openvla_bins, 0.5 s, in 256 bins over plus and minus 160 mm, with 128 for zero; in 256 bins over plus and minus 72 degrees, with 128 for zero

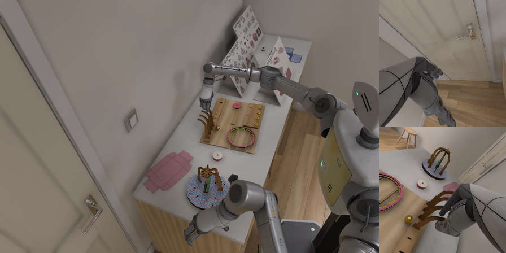R 110 -107 1659, 6 68 73, -33 70 -63, 5, tips 16 35 134, 17 66 136, 7 47 80, -11 43 71. L 58 338 909, 7 68 73, 97 -21 9, 104, tips 9 10 133, 25 -112 135, 6 -113 135, -11 -113 131. Base. Camera 1310, -7 -68 -73

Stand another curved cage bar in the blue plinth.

128 128 128 128 128 128 1 130 134 128 130 119 127 128 128 128 128 128 128 128 128 128 128 128 128 255 128 128 128 128 128 128 128 128 128 128 128 128 128 128 128
